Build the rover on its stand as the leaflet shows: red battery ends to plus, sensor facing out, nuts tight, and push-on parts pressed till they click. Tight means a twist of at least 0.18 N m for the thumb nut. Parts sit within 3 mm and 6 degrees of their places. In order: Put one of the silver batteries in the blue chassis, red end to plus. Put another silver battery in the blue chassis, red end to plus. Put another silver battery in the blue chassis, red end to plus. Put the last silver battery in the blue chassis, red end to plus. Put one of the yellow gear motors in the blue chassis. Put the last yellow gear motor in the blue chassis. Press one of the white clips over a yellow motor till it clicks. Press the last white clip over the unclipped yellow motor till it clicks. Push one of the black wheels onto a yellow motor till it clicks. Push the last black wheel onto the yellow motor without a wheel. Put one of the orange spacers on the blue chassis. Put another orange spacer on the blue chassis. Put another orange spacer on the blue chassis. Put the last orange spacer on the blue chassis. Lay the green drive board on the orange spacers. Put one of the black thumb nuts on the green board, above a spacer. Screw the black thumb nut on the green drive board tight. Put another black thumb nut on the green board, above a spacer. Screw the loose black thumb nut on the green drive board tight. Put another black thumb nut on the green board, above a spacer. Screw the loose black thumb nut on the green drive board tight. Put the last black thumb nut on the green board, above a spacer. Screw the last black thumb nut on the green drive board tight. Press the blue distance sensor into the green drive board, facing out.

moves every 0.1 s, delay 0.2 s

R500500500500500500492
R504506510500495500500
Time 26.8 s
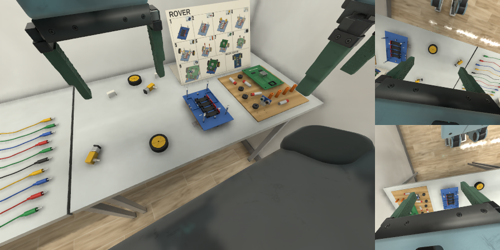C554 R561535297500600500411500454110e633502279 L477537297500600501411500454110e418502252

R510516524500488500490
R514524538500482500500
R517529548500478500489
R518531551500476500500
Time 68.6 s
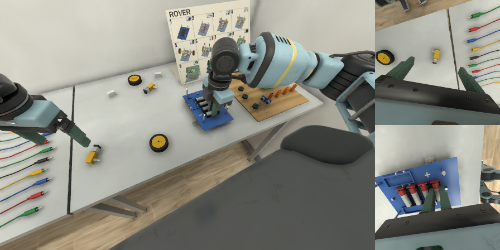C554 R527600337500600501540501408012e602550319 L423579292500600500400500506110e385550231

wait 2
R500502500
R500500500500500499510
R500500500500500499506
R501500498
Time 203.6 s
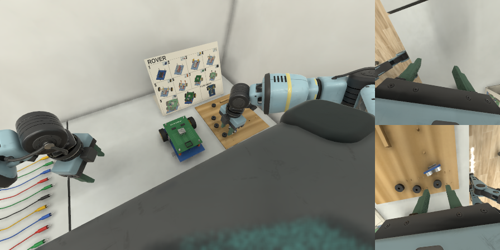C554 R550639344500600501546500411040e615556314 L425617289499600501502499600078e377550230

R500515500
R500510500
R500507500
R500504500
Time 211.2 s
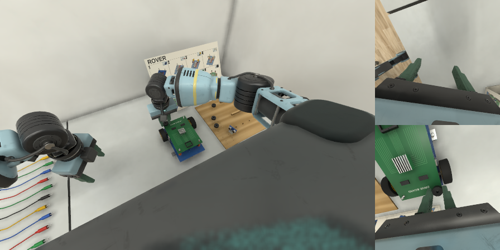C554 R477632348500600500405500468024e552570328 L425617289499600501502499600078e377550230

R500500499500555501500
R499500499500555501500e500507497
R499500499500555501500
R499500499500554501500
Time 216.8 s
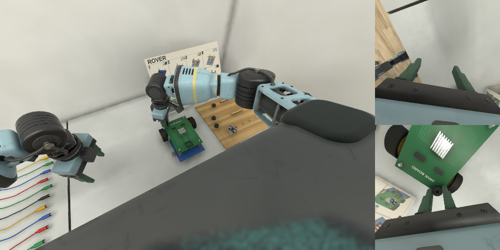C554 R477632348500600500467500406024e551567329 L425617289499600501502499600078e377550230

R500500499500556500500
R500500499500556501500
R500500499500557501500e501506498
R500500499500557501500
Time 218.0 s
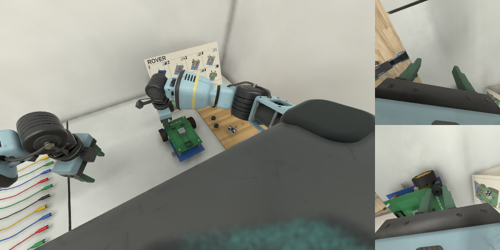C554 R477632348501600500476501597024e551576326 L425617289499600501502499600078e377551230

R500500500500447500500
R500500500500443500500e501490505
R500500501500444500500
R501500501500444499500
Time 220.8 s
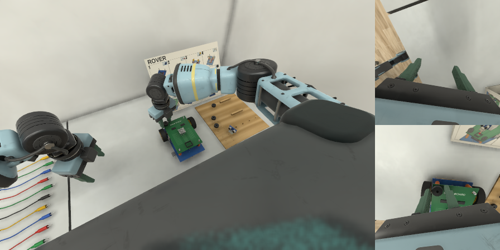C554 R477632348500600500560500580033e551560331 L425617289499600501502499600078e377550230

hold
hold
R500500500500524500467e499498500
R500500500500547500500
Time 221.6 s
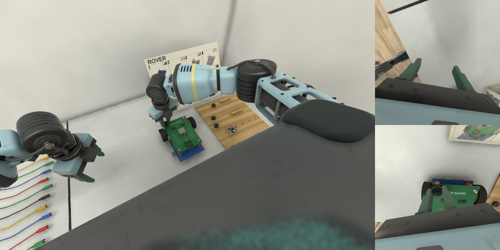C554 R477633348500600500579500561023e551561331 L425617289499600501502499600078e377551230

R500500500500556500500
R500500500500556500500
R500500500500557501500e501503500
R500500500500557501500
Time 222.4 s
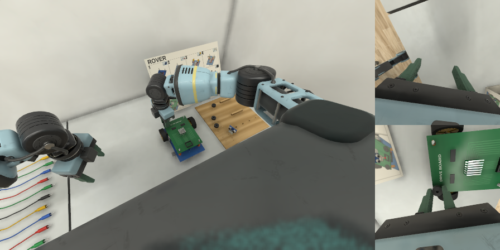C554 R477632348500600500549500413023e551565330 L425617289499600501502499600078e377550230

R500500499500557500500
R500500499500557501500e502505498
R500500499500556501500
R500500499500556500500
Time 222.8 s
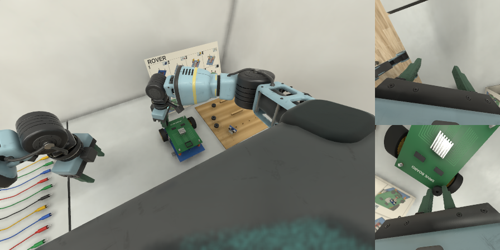C554 R477632348500600500467500406023e551567329 L425617289499600501502499600078e377550230

R500500499500557500500e500506498
R500500499500556501500
R500500499500556501500
R500500499499556501500e500506498
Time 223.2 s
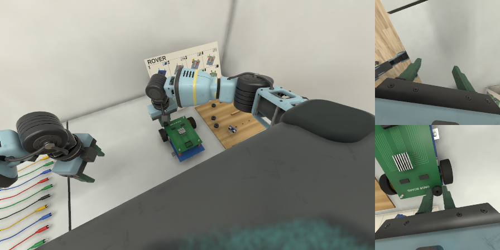C554 R477633348500600501407500463023e551570329 L425617289499600501502499600078e377551230

R500500499499557501500
R500500499500557501500
R500500500500557500500
R500500500500556500500e499506497
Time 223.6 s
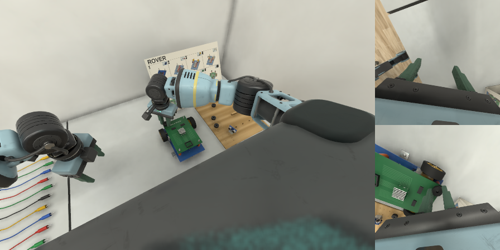C554 R477633348500600500411500545023e552573327 L425617289499600501502499600078e377550230

R499500500500556501500
R499500500500548501510
R499499500500509500500
R500499500500467500500e501493504
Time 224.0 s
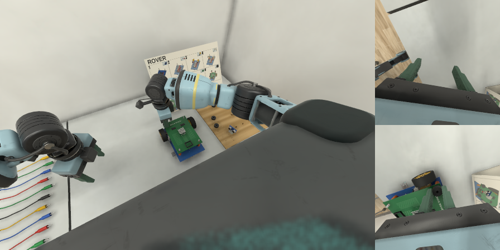C554 R477633348500600500476500597023e551576326 L425617289499600501502499600078e377550230

R500500500500447500500
R501500500500444500500
R500500500500444500500
R500500500500443500500e501490504
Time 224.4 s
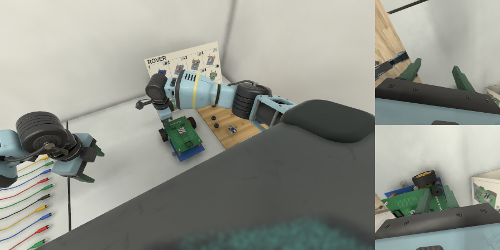C554 R477632348500600500451500587033e551575326 L425617289499600501502499600078e377550230

R500500500500443500500
R500500500500444499500
R500500500500444499500
R500500500500444500500e500491503
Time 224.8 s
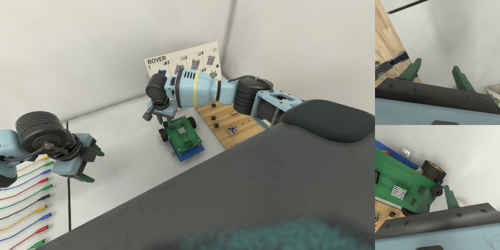C554 R477632348500600500402500520033e552571328 L425617289499600501502499600078e377550230

R501500500500444500500
R500500500500444500500
R500501500500444499500
R499499500500444500500
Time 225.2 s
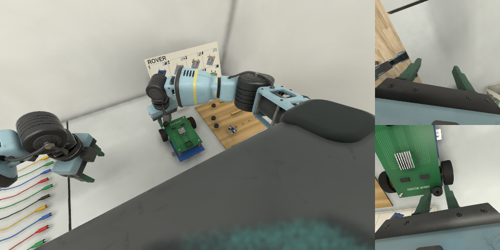C554 R477632348500600500420500439033e552568329 L425617289499600501502499600078e377550230

R499499500500443500500e499492503
R500500500500444499500
R501500500500444499500
R500500500500444500500
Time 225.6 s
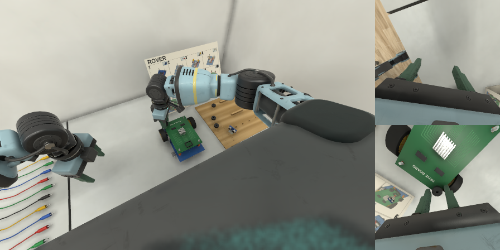C554 R477632348499600500494500400033e551566330 L425617289499600501502499600078e377551230

R500501500500444500500e500493502
R500500499500444500500
R500499500500443500500
R501500500500443499500
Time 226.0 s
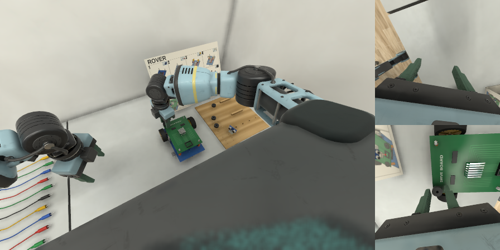C554 R477633348500600500571500429033e551564330 L425617289499600501502499600078e377550230

R501500500500444499500
R500500500500444500500e499494501
R500500500500443500500
R500500500500443500500
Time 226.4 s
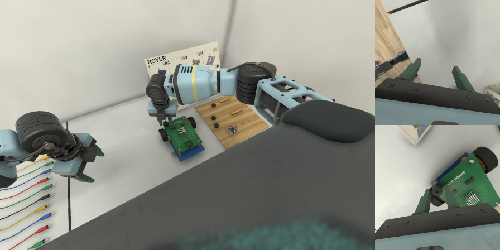C554 R477632348500600500600500507033e551562331 L425617289499600501502499600078e377550230

R500501500500444500500
R500500501500448500500e499495501
R500500500500467500500
hold
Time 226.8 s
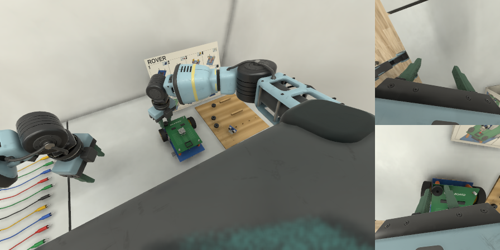C554 R477633348500600500560500580033e551561331 L425617289499600501502499600078e377551230

R500500500
R500499500500500500500
hold
R500500500500504500467
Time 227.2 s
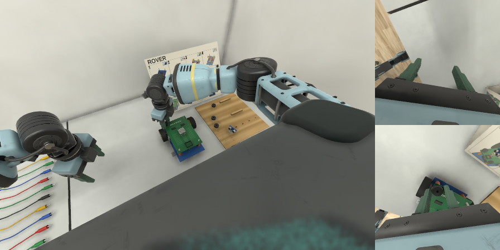C554 R477633348500600500535500594033e550560331 L425617289499600501502499600078e377551230

R500501500500524500500
R500501500500545500500
R500500500500555500500e500502500
R500500500500556500500
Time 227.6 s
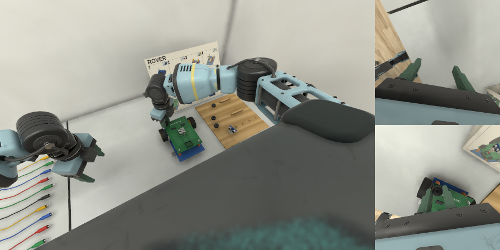C554 R477633348500600500549500587025e551560331 L425617289499600501502499600078e377551230

R500500500500556501500
R500500500500557501500e501504499
R500500500500557500500
R500500500500556500500
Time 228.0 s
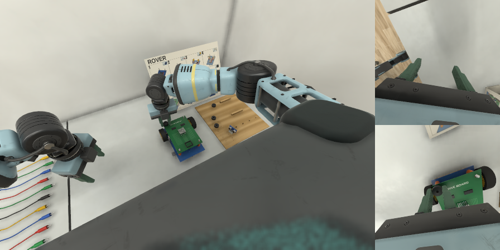C554 R477632348500600500597500523024e551562331 L425617289499600501502499600078e377550230

R500500500500556501500e501504499
R500500500500556501500
R500500500500556501500
R500500500500557501500e501504500
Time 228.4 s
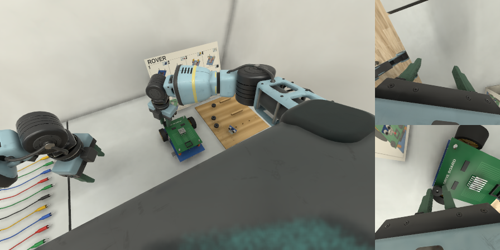C554 R477633348500600500581500441024e551564330 L425617289499600501502499600078e377551230

R500500500500557500500
R500500500500556500500
R500500499500556501500
R500500499500556501500e501504499
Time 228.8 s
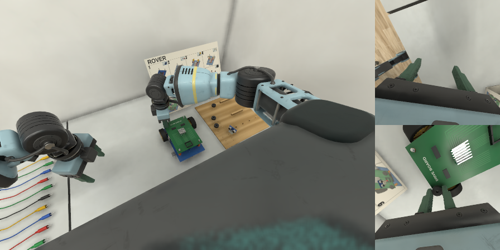C554 R477633348500600500509500400024e551565330 L425617289499600501502499600078e377551230

R500500499500556500500
R500500499500556500500
R500500499500557500500e500506498
R500500499500557500500
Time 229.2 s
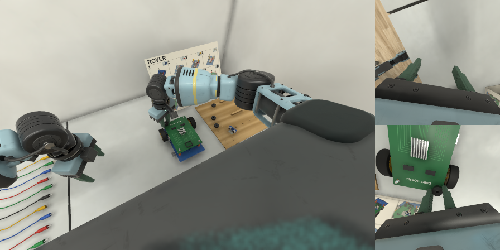C554 R477633348500600500431500427024e551568329 L425617289499600501502499600078e377550230

R500500499500556501500
R500500499500556501500e501506498
R500500499500556501500
R499500499500557501500
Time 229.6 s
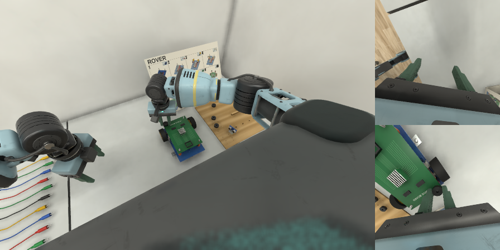C554 R477633348500600501400500504024e552571328 L425617289499600501502499600078e377550230

R499500499500557501500e500508497
R499500499500556501500
R499500499500556501500
R499500499500549501510e501507496
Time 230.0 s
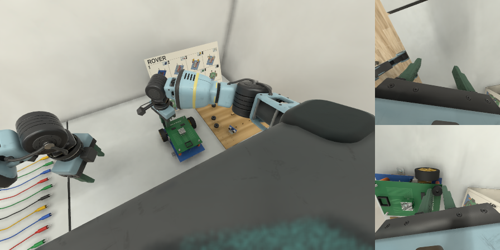C554 R477633348501600500438500578024e551574327 L425617289499600501502499600078e377550230

R499500500500509501509
R500500500500466501500
R500500501500447500500
R500499501501443500500e501489505
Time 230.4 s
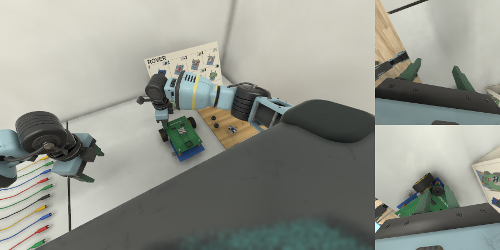C554 R477633348500600500488500599033e551577326 L425617289499600501502499600078e377550230

R500499500500443500500
R500500500500443500500
R500501500500444499500
R500500500500444499500e500491504
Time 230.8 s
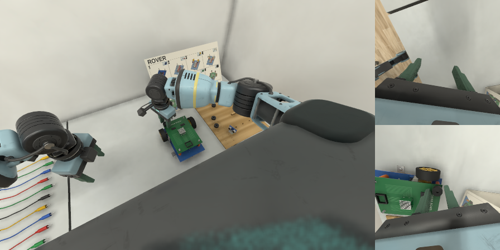C554 R477633348500600500419500558033e552573327 L425617289499600501502499600078e377550230

R500499500500443500500
R501500500500443500500
R500500500500443500500
R499500500500443499500e498491502
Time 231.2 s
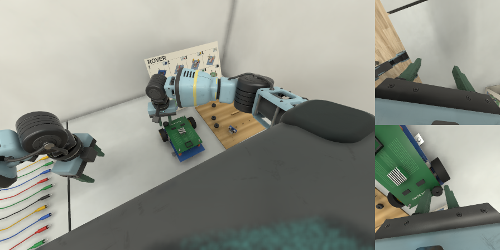C554 R477632348500600500403500477033e552570329 L425617289499600501502499600078e377550230

R500500500500444499500
R499499500500444500500
R501501500500443500500
R500500500500443499500e499493502
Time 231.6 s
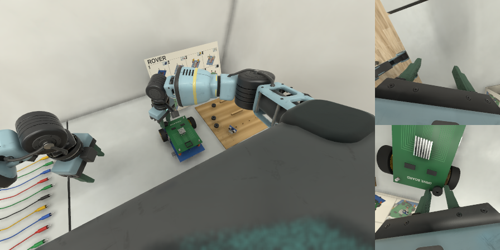C554 R477632348500600500454500411033e551567330 L425617289499600501502499600078e377550230

R500500500500443499500
R500499500500443500500
R500500500500443500500
R500500500500444500500e499493501
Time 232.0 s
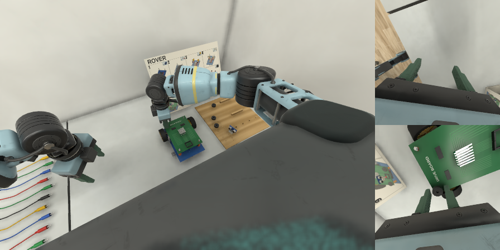C554 R477632348500600500537500407033e551564330 L425617289499600501502499600078e377550230

R500500500500444500500
R500500500500443500500
R501501499500443499500
R500499500500447500500e499494501
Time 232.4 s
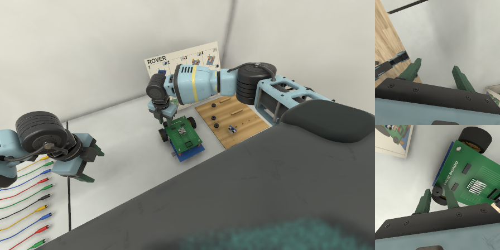C554 R477632348499600500594501467033e551562331 L425617289499600501502499600078e377550230

R500500500500467500500
hold
R500501500500499500500
hold
